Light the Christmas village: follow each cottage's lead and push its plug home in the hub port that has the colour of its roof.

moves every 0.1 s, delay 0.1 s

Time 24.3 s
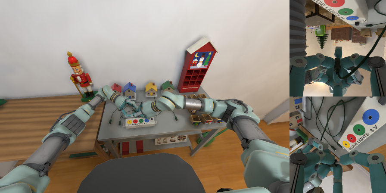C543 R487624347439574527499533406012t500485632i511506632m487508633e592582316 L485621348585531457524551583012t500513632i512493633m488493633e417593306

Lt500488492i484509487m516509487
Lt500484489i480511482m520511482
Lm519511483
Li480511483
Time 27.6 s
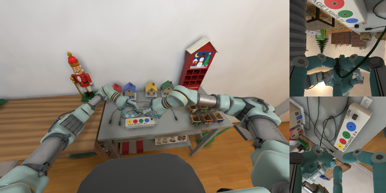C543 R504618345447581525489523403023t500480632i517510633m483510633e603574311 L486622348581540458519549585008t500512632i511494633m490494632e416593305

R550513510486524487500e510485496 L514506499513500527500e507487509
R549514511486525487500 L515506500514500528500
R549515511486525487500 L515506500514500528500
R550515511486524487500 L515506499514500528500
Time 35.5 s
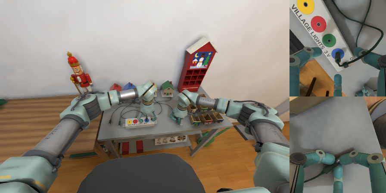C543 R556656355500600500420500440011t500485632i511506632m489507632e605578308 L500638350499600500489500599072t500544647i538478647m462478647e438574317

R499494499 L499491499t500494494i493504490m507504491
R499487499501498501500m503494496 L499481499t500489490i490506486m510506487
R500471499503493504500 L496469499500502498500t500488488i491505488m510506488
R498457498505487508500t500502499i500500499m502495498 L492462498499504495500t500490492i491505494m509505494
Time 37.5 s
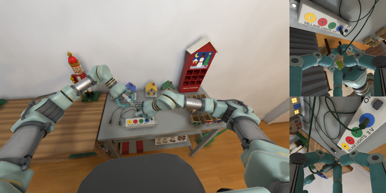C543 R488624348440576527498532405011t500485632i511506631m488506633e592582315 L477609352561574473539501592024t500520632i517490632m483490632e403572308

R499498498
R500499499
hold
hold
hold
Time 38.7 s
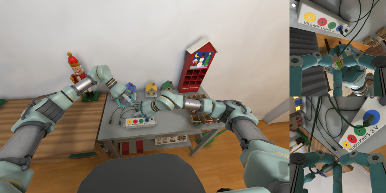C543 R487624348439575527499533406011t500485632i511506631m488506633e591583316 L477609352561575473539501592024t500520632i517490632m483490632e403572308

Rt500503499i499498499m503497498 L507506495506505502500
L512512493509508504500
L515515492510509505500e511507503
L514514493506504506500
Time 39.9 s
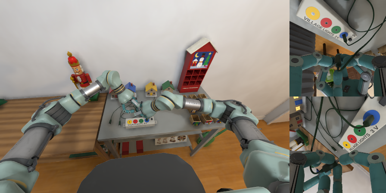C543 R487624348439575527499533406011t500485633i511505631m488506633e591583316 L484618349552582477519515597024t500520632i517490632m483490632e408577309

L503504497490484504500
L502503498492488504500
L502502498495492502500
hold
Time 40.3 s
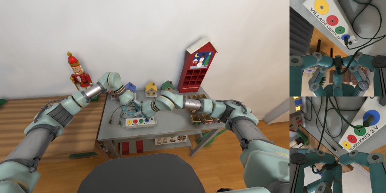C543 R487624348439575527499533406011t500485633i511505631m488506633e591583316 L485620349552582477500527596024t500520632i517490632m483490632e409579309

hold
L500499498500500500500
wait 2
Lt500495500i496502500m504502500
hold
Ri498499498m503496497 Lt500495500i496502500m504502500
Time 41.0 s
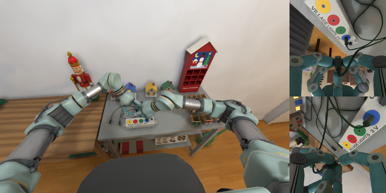C543 R487624348439575527499533406011t500485633i511505631m488506633e591583316 L486620348553582477498528596023t500519632i517490632m483490633e409580309

Lt500496500i496502500m504503500
Lt500496500i496502500m504503500
Lt500499499i497502498m503502498
Lt500493495i490506493m510506493
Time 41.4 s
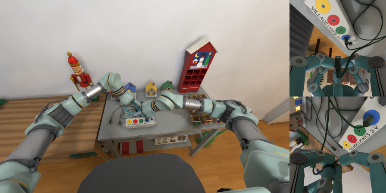C543 R487624348439575527499533406011t500485633i511505630m488507633e591583316 L486620349553582477498528596011t500513633i512493633m488493633e409580309

Lt500487491i483510486m517510485
Rt500502499i499501501 Lt500484489i480511483m520511482
L499498499
Lt500488492i484509487m516509487
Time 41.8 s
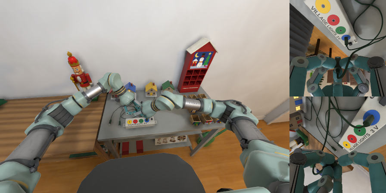C543 R487624348439575527499533406010t500485633i509505629m488507633e591583316 L486620349553582477498528596008t500512632i511494632m490494632e409580309

Lt500490494i487508490m513508490
Lt500491494i488507491m512507491
Lt500492495i488507492
Ri502501502 Li489507492m511506492
hold
Rt500501499i501500501m502498498 Lt500493495i490506493m510506493
Rt500500499i499500500m501500500
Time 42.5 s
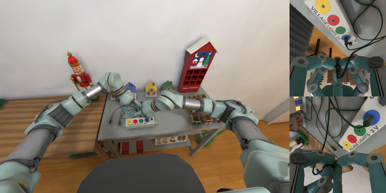C543 R487624348439575527499533406010t500485633i509505629m488506633e591583316 L486620349553582477498528596008t500512632i511494632m490494632e409580309

R500499499499501500500t500498500i501501500m499501500 L500498498501501500500
Rt500497500i502502500m497501500 Lt500493496
R502497498500500500500t500496500i504502500m496502500
R505494496i504502500m496502500
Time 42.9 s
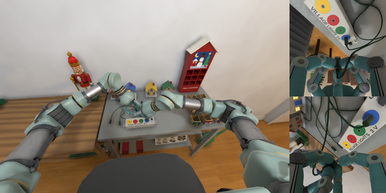C543 R487624348440575527498532405013t500483633i510506629m487508633e591583316 L486620349553582477498528596008t500512632i511494632m490494632e409580309

R511488494501499500500m496502500 L499499499i491505494
R519483492500499500500i503502502m498501500 Lm509505494
R528482493499496499500i503502503 L499500499501500502500
R537486498496493498500i503502503 L499503498502499506500
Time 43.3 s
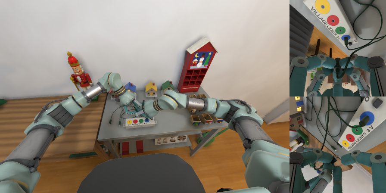C543 R491620346440575527499533405021t500480633i514508630m482510633e595581314 L486620349553582477499527596008t500512632i511494632m490494632e409580309

R540489504493488497500 L498507497504499512500
R537490511490483498500i502501501 L497512497507499519500
R530488515487478498500 L495515497510499524500
R523486518485475499500 L494518497512500526500
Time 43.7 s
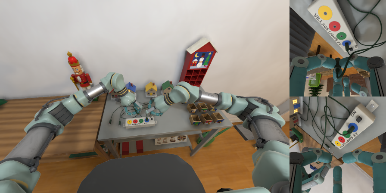C543 R505616347439578513512525404023t500480633i516509632m482510633e604573311 L484623348541589482494523597008t500512632i511494632m490494632e410577310

R518483518485474500500 L494519497511500526500
R515483518485474501500 L494520497510500524500
R513484515487476501500 L495521497508500519500
R509487512490482500500 L497521497505500511500
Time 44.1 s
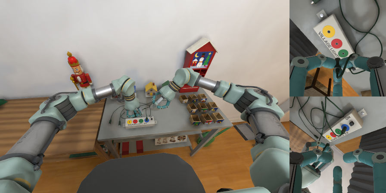C543 R513612353441578479542507410024t500480633i517510633m482510633e598565317 L482631348510599495489506599008t500512632i511494632m490494632e415571314

R505491506494488500500 L498519498503500505500
R502496502 L498515498501500502500t500494496e505512498
L499509498i492505494e504511498
Le504507499
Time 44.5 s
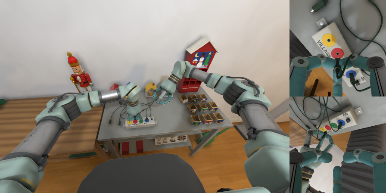C543 R516608356446574461558499418024t500480633i517510633m482510633e590561322 L481638348500600500489500599008t500512632i511494632m490494632e419573314

hold
hold
hold
hold
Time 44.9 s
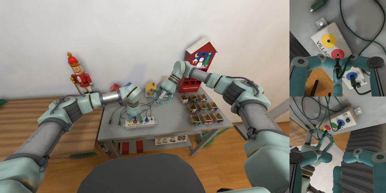C543 R516609356446574461558499418024t500480633i517510633m482510633e590561322 L481640348499600500489500599008t500512632i511494632m490494632e419575314

hold
R499498498
R498498497
hold
L499499499
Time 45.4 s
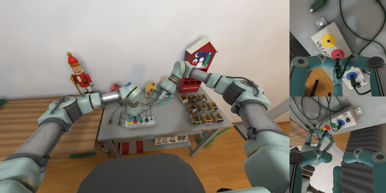C543 R516609356446575461558499418024t500480633i517510633m482510633e590561322 L481640348499600500489500599008t500512632i511494632m490494632e419575314

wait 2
L499500498t500491494i487507491m513507491
L499502498500500499500t500489492i485509488m515509488
L499504499
L499505499
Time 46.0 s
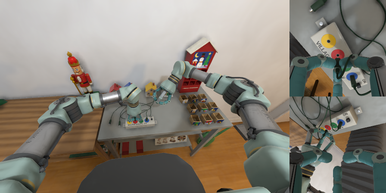C543 R516609356446575461558499418024t500480633i517510633m482510633e590561322 L481640348500600500489500599008t500512632i511494632m490494632e419575314

L499505499500500499500
L499505499
L499505499
L499506499
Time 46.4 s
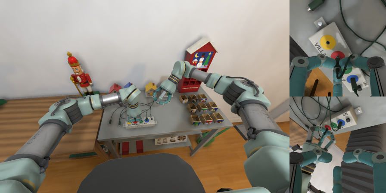C543 R516609356446575461558499418024t500480633i517510633m482510633e590561322 L481642348501600499489501599008t500512632i511494632m490494632e419577313

L499507498t500487491i483510486m517510486
L499509498t500486490i481511484m519511484
L500510498t500484489i479512482m520512482
L500511498499500500500
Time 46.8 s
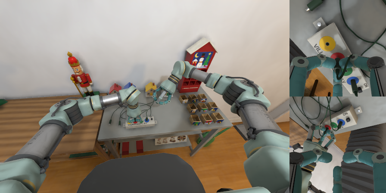C543 R516608356446575461558499418024t500480633i517510633m482510633e590561323 L481644348501600500489500599008t500512632i511493632m490494632e419578313

L500512498
L500511498
L500511498
hold
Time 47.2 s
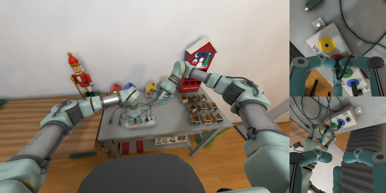C543 R516608357446575461558499418024t500480633i517510633m482510633e590561323 L481645349501600500489501599008t500512632i511493632m490494631e420579313

hold
L500505498t500485489i480513482m519512483
L500501498499501500500t500492497i488508493m511507494
R500499500 L500500498t500513511i508496509m491495510
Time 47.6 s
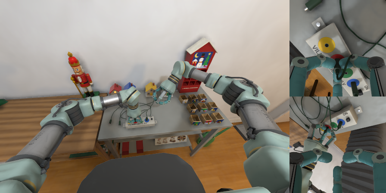C543 R516609357446575461558499418024t500480633i517510633m482510633e590561323 L481645349501600499489501599008t500512632i511493632m490494631e420579313

L500501498500501500500t500528514i524487513m474485515
Lt500533513i529484513m470483514
L499499498t500529506i522488507m478488507
L498501497t500523502i517490504m484491503
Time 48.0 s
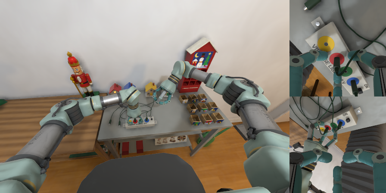C543 R516609356446575461558499418024t500480633i517510633m482510633e590561323 L481644348501600499490501600054t500538646i529483644m470483645e419578313

L498500498500499500500t500510498i514492503m487493502
L498498498t500502497i513492502m490494501
L498494498500499500500t500496497i512493501
L498491498t500494498m502501500
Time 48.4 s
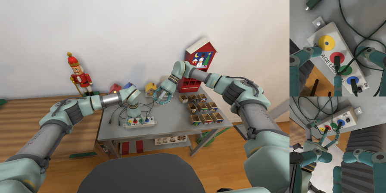C543 R516609356446574461558499418024t500480633i517510633m482510633e590561322 L481643348501600499490501599082t500550644i541477647m457475647e419578313

L499488499t500494500i500499500m505503499
L499488499t500496503i494503500
L500488499t500499503i492504499m504502499
L499490499t500500503m502501500
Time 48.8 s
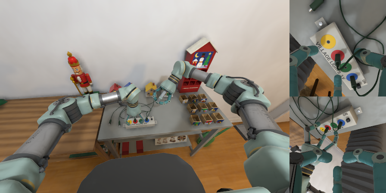C543 R516608356446575461558499418024t500480633i517510633m482510633e590561322 L481640348501600499489501599076t500544645i542475647m460477646e419576313

L499492499
Li499501500
hold
hold
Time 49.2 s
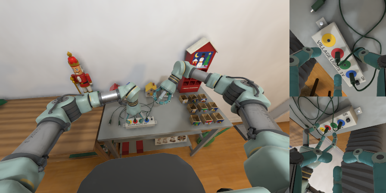C543 R516609356446575461558499418024t500480633i517510633m482510633e590561322 L481638348501600499489501599072t500544647i538478646m462478647e418574314

hold
hold
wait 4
L500495498
L500491498
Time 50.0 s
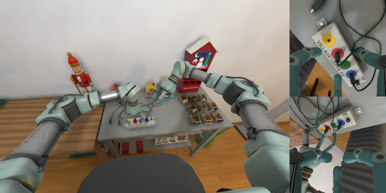C543 R516609356446575461558499418024t500480633i517510633m482510633e590561322 L480638348501600499489501599072t500544647i538478646m462478647e418574314

L500484499
L499479499
L499476499
L499476498
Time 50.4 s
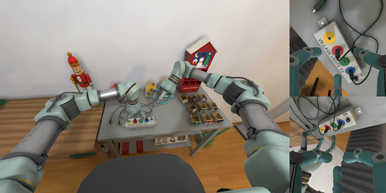C543 R516609356446575461558499418024t500480633i517510633m482510633e590561322 L481633348501600499489501599072t500544647i538478646m462478647e418571314

L499480499
L499486499
L499492499
hold
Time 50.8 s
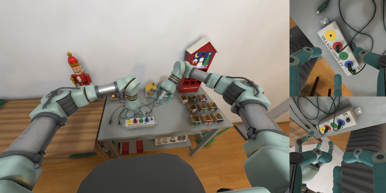C543 R516609356446575461558499418024t500480633i517510633m482510633e590561322 L481626348501600499489501599072t500544647i538478646m462478647e418566315

hold
hold
R497499498 L495500498500495500500t500494493i492504490m507504490
R495499498 L490502497500489500500t500489489i489506486m511506486
R490499497 L483504497500481501500t500489487i490506488m510506488
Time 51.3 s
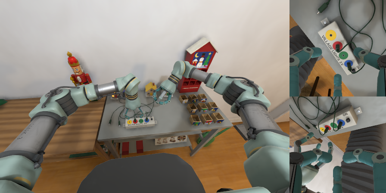C543 R516609356446575461558499418024t500480633i517510633m482510633e590561322 L480626348501600499488501599068t500542645i536479644m464479645e417566315

R485498496 L478505497500474501500t500490492i491505494m509505494
R480498496 L474505497500470500500i491506498m509505498
R476498496 L472506496500468500500t500496499i495503500m505503500
R473499496 L472506496500468500500t500497499i496503500m504503500
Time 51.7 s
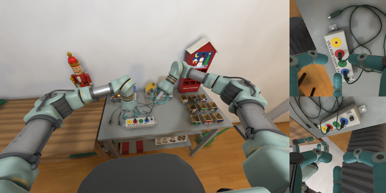C543 R511609356446575461558499418024t500480633i517510633m482510633e587562323 L473628347501600499459501591038t500528633i523487633m477487633e411569313

R472499495 L472506496500467501500t500495500i497502500m504502500
R473499495499500500500 L473506496500468501500t500496500i499500500m501501500
R475498496 L473506497500468501500t500492497i492505495m508505495e484516487
R478498496 L473507496500468501500t500498500i499501500m501501500e484514487
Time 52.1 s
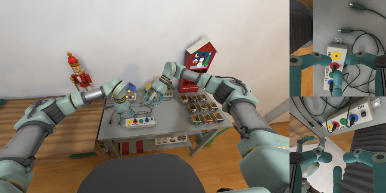C543 R502609355446574460558499419024t500480633i517510633m482510633e581563326 L463630346500600500426501567028t500524633i519489633m481489633e404574308

R482498496 L474506496500469500500t500496498i493504496m508504496e484507489
R487499497 L479504497501475500500t500489494i485508490m515508490e486501492
R492499498 L485503497500482500500t500500501i502498502m498498502e491502494
R496499498 L493501498500491500500i507496505
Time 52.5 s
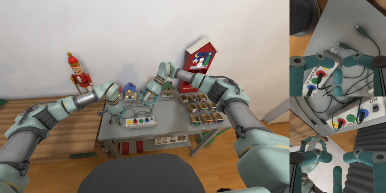C543 R495609354446574460558498418024t500480633i517510633m482510633e577563327 L454633345500600500406500534011t500517630i510494628m490494628e397577304

L498500499500496500500
L500499499
hold
Lm499500500
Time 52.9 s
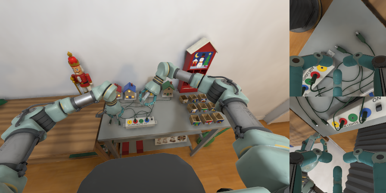C543 R494609354446574460558498418024t500480633i517510633m482510633e576563328 L452634345500600500403500526023t500520633i517490632m484490633e396578303

hold
hold
R501498499
R502498499
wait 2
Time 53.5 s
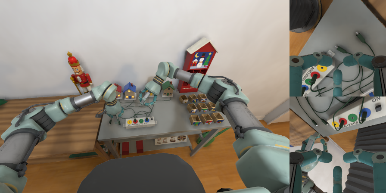C543 R494609354446574460558498418024t500480633i517510633m482510633e576563327 L452634345500600500403500526024t500520633i517490633m483490633e396578302

hold
L501506499
L502514499500499500500
L502526499500498501500
L502533500500497501500e507514499
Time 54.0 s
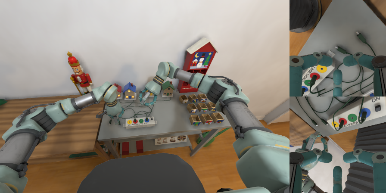C543 R494608354446574460558498418024t500480633i517510633m482510633e576563327 L452636345500600500403500526024t500520633i517490633m483490633e396579302

L501535500e507514498
L500531499
L500527498
L500523499
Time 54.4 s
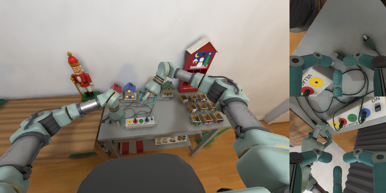C543 R494608354446574460558498418024t500480633i517510633m482510633e576563327 L453648345499600500403499523024t500520633i517490633m483490633e398584301

L500517499
L500510499
hold
hold
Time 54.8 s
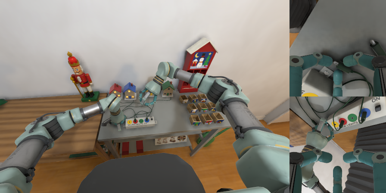C543 R494609354446574460558498418024t500480633i517510633m482510633e576563327 L453656346499600500403499523024t500520633i517490633m483490633e400588300

L500499499m500499500
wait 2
Lt500495500i496503500m504502500
hold
Lt500495500i495503500m504503500
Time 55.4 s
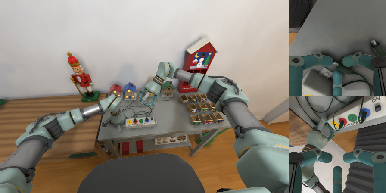C543 R494609354446574460558498418024t500480633i517510633m482510633e576563327 L453656346499600500403499523020t500518633i516491633m484491633e400589300

Lt500496500i495502500m505503500
Lt500496500i495502500
L500499499t500500499i498501498m502501498
L500500498t500498498i496503496m505502496
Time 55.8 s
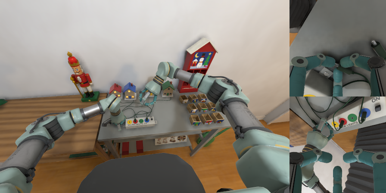C543 R494609354446574460558498418024t500480633i517510633m482510633e576563327 L453656346499600500403499523013t500514633i512493634m487493634e400589300

Lt500497497i495503495m506503495
L500500499t500495497i495503496
L500500499i495503497m505503497
Lt500496498i496503498
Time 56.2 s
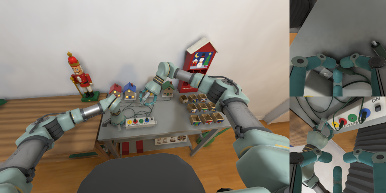C543 R494609354446574460558498418024t500480633i517510633m482510633e576563327 L453657346499600500403499523011t500514632i511494631m488493632e400589300

L500500499
hold
hold
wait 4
L500496499
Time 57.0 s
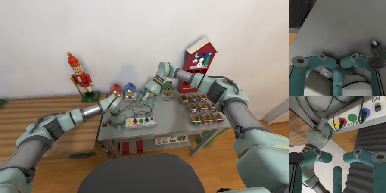C543 R494609354446574460558498418024t500480633i517510633m482510633e576563328 L453657346499600500403499523011t500514632i511494632m488493632e400589300

L500490499501502499500
L500476498503507496500
L500462498506514494500i498501500m505505497
L503453498509520492500
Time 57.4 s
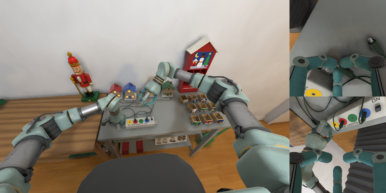C543 R494609354446574460558498418024t500480633i517510633m482510633e576563327 L453652345502600502404502528010t500514632i510495631m488493632e398588299

L507453498511524491500
L514461499513526491500i499500499m504505497
L521471499515526492500t500497498m503504497
L526478500516526492500i500499500
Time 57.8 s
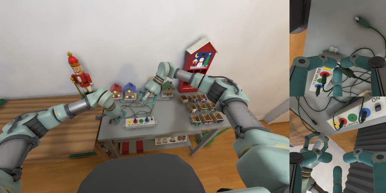C543 R494608354446574460558498418024t500480633i517510633m482510633e576563328 L457636346515598514417505556010t500514632i510495632m488493633e390581297

L528480500516526492500
L528481500516526492500
L528482499517526493500m503505497
L529485499518525493500
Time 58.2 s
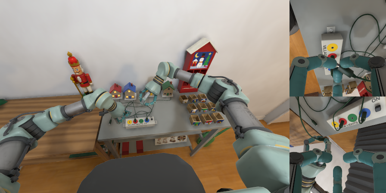C543 R494609354446574460558498418024t500480633i517510633m482510633e576563327 L467629346531591526441498581010t500514632i510495632m488493632e388581296

L530488500519523494500
L530492500520522495500
L529494500521521496500
L524496499517517497500
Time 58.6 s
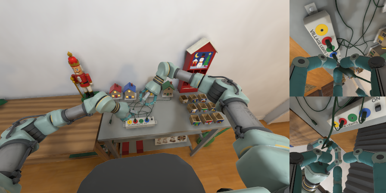C543 R494609354446574460558498418024t500480633i517510633m482510633e576563328 L478625347547581535466480592010t500514632i510495632m488493632e389585294

L517496499513512498500
L509497499507506499500
L504498499
hold
